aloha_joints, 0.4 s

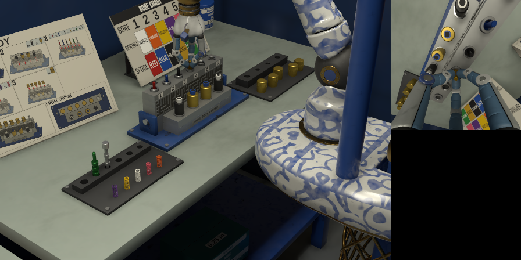R joints -6 26 -9 100 4 54 -5, 523 -13 158, 0 -1 -100, 100 1 0, 4, tips 0 -10 146, 9 5 147, -9 5 146. Torso joints 542. Base. Camera -531 1280 938, 54 -67 -52, -78 -62 -1
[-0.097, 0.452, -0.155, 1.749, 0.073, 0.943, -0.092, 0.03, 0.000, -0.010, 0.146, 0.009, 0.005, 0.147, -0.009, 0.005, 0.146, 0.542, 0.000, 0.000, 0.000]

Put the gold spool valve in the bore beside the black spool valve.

[-0.096, 0.458, -0.154, 1.754, 0.074, 0.932, -0.093, 0.05, 0.000, -0.011, 0.146, 0.010, 0.006, 0.147, -0.010, 0.006, 0.146, 0.542, 0.000, 0.000, 0.000]
